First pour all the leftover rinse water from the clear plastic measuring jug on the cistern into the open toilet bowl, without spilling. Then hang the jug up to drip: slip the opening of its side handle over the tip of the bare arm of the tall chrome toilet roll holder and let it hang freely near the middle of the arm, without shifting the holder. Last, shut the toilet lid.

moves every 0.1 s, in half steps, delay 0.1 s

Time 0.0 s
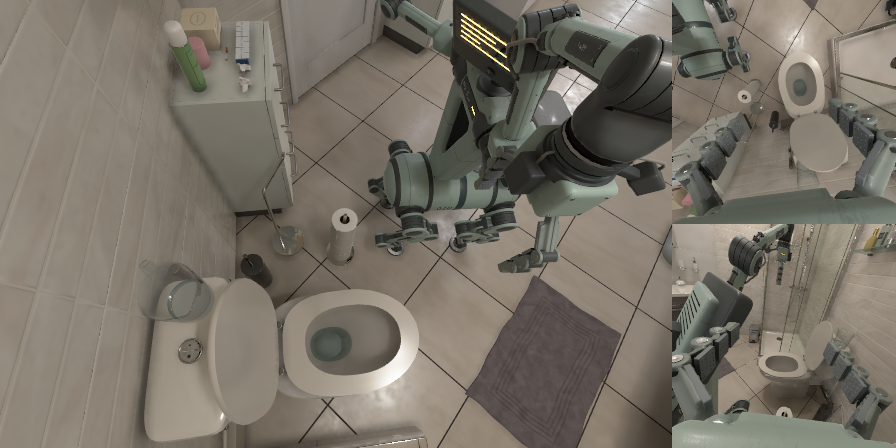C566 R552599438498507400400504502116e559665546 L560596292500600500507500400116e585575363

hold
R500504500 L500504500
R500518500e500518500 L500518500e500518500
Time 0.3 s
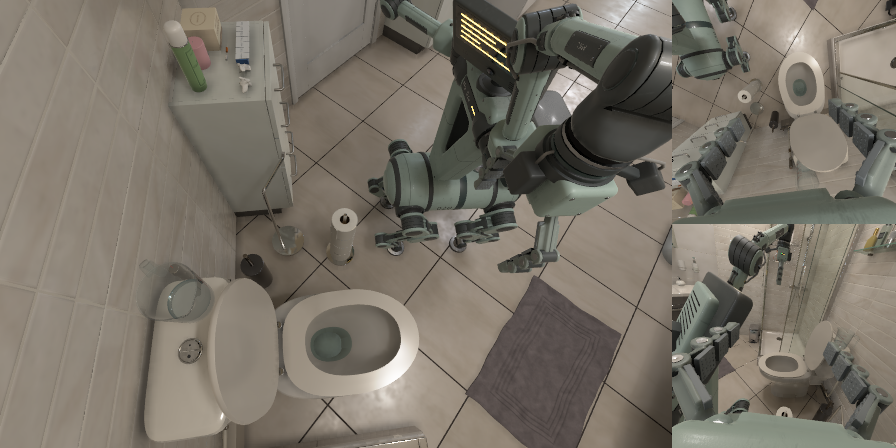C566 R552599438498507400400504502116e559665546 L560596292500600500507500400116e585575363

R500534500e500534500 L500534500e500536500
R500546500e502544501 L500546500e499544502
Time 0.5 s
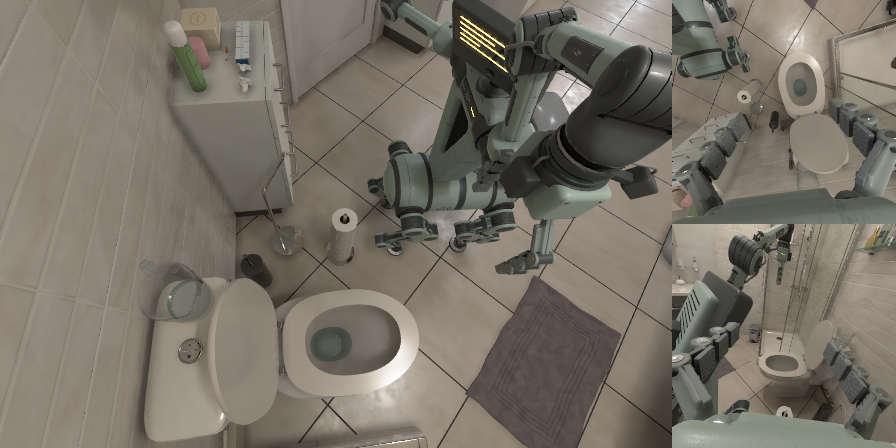C566 R552603438498507400400504502116e560669546 L560601292500600500507500400116e585579363

R500550500e506550502 L500552500e498542506
R500548500e503546503 L500546500e499540504
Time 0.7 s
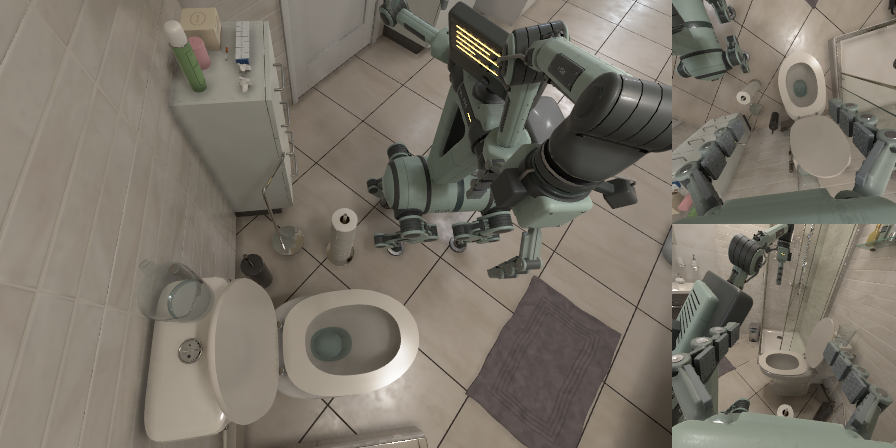C566 R552609438498507400400504502116e560675546 L560607292500600500507500400116e585584364

R500540500e500540500 L500538500e500538500
R500536500e498536499 L500536500e501538498
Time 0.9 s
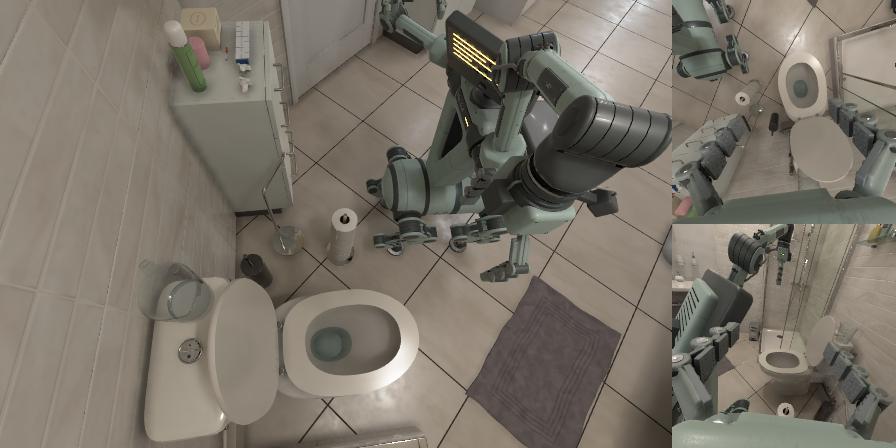C566 R552613438498507400400504502116e560680546 L560611292500600500507500400116e585588364

R500534500e497534497 L500534500e501540496
R500526500e493528497 L500524500e502538491
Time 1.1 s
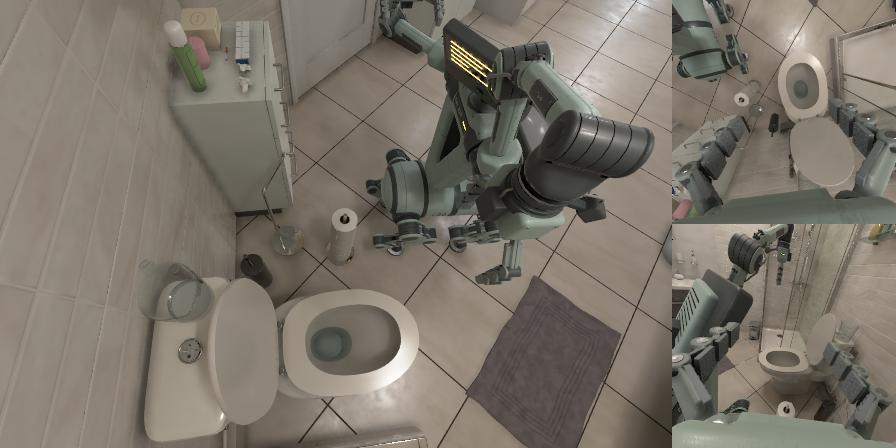C566 R552617438498507400400504502116e560683546 L560615292500600500507500400116e585593363

L500512500
L500502500
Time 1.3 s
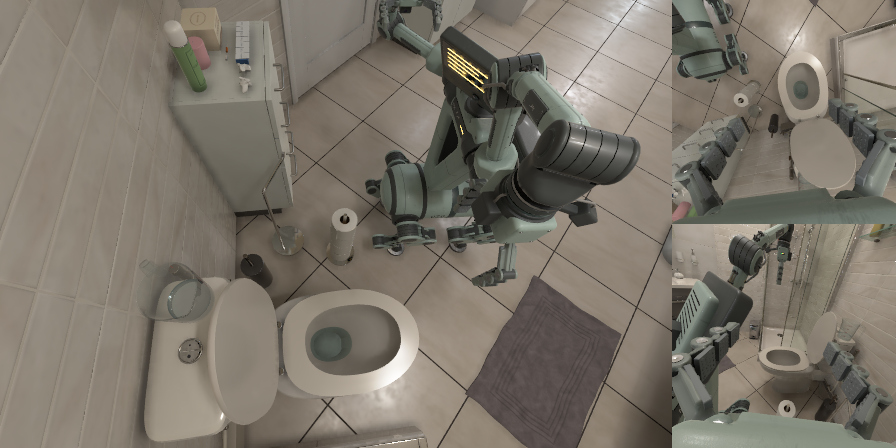C566 R552619438498507400400504502116e559685546 L560616292500600500507500400116e585596363

hold
hold
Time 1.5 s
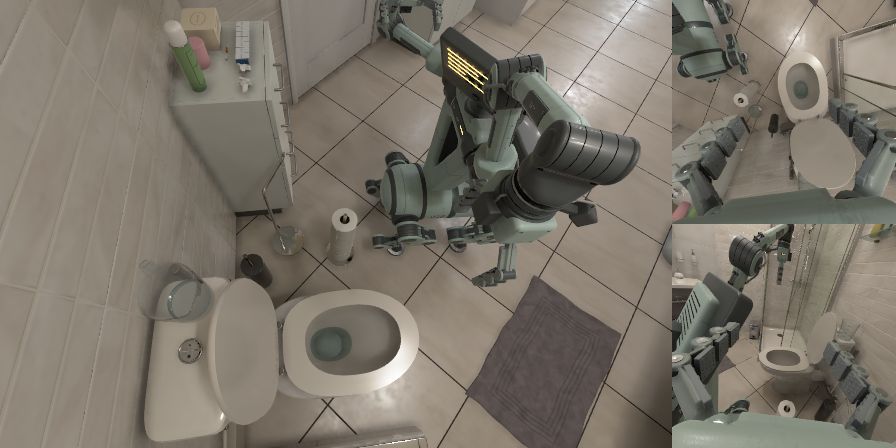C566 R552619438498507400400504502116e559685546 L560616292500600500507500400116e585595363

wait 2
L501500498
L502502494498500499500
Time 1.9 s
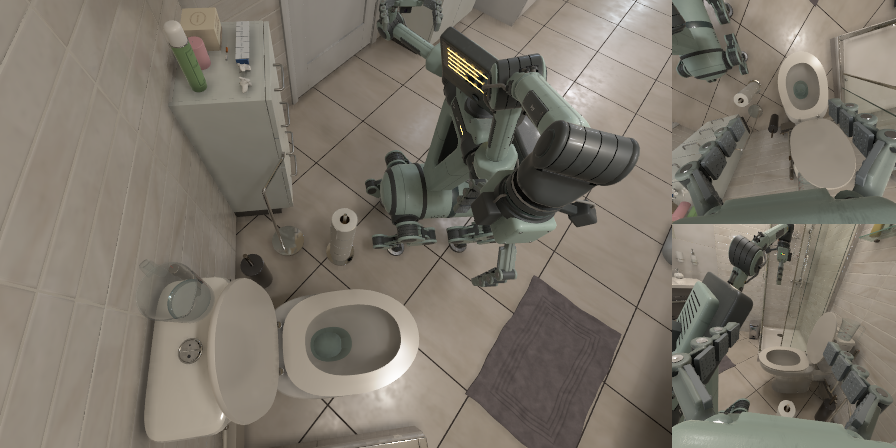C566 R552619438498507400400504502116e559685546 L560616292500600500507500400116e585595363

L504502488497500495500
L507504482495502493500
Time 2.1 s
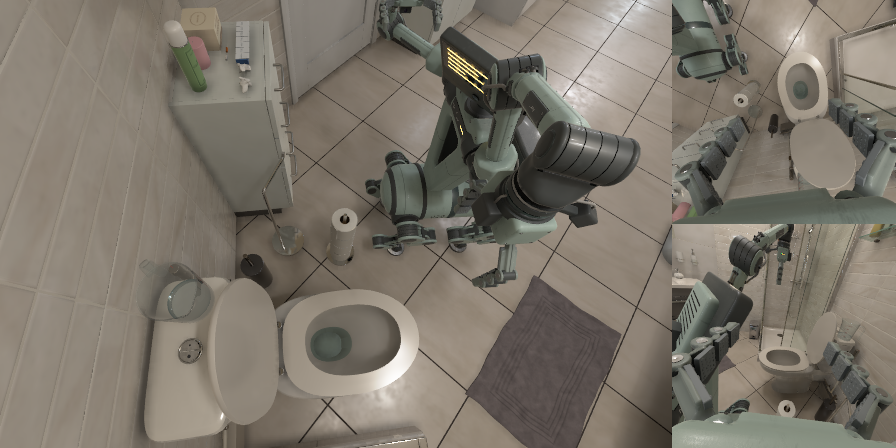C566 R552619438498507400400504502116e559685546 L560616291501600499507499400116e584595362

L509506476493502492500e482508493
L513506472492502488500e473512491
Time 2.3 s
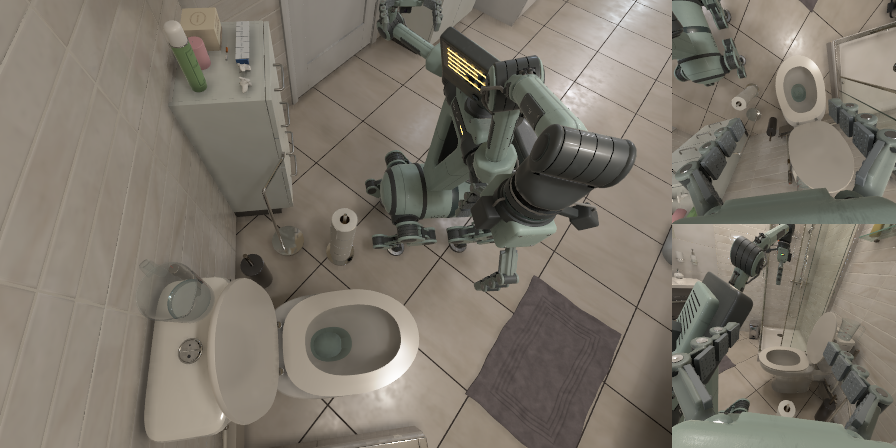C566 R552619438498507400400504502116e559685546 L561617290503600498506497400116e584596362

L514504467490504484500e472514490
L519502464488504483500e470516489
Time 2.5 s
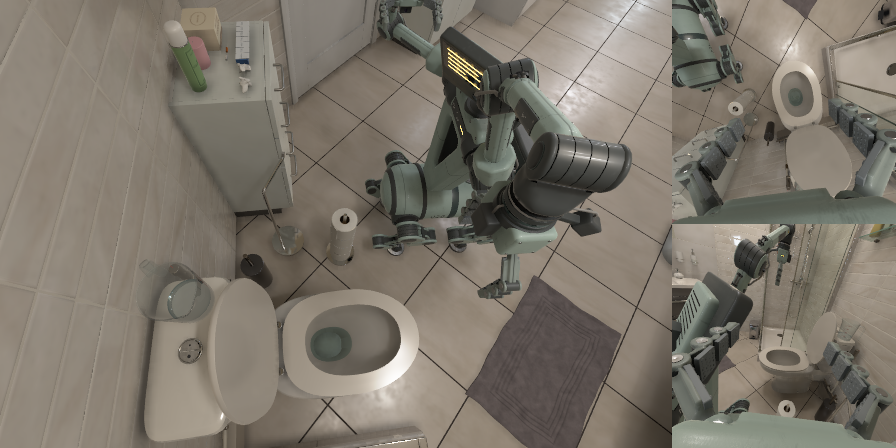C566 R552619438498507400400504502116e560685546 L562617286507600494505494400116e581597361

L523500459488504480500e467518486
L525498456486506476500e463520486
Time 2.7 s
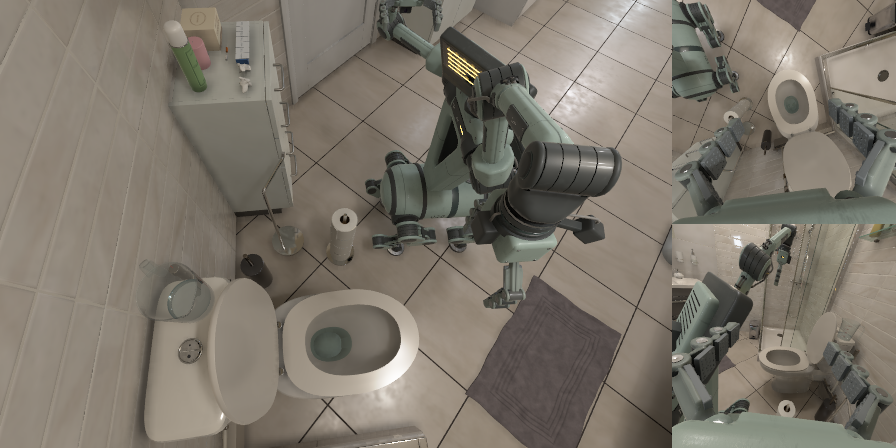C566 R552619438498507400400504502116e559685546 L565617281515598489502488401116e576600358

L528494456485506470500e460524486
L529490457486506466500e460530483
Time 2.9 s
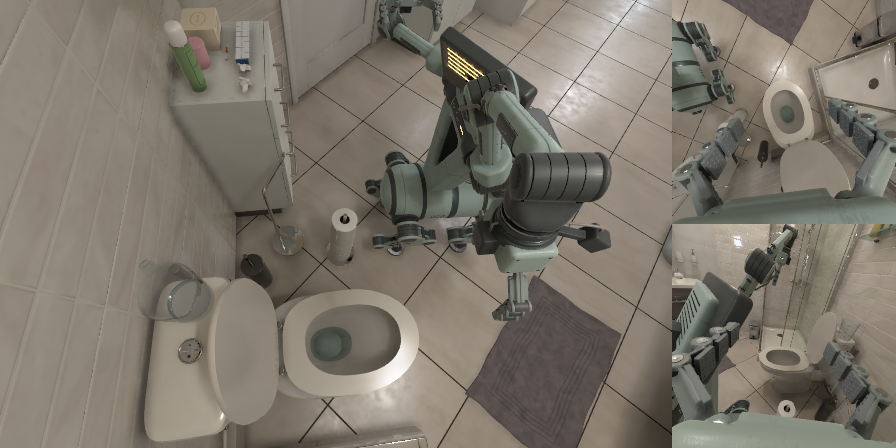C566 R552619438498507400400504502116e560685546 L568617276525595483498483402116e572602357

L532484457486508463500e455534482
L533474459487510459500e453538482
